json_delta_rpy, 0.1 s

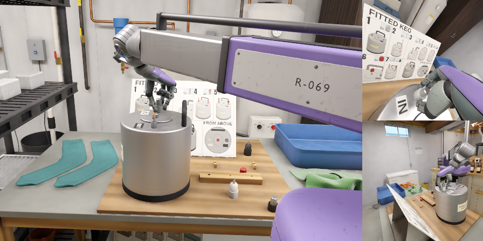R 620 456 247, 0 0 -100, 74 -67 0, 19, tips 9 30 122, 23 64 123, 6 64 122, -8 28 66, -17 30 56. Base. Camera -218 324 490, 94 7 -32, 8 -100 3

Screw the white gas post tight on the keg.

{"arm": {"position": {"x": -0.4, "y": -0.6, "z": 11.6}, "thumb": {"thumb_x": -0.5, "thumb_y": -1.2, "thumb_z": 0.2}, "ring": {"ring_x": 0.0, "ring_y": -0.1, "ring_z": -1.0}}}
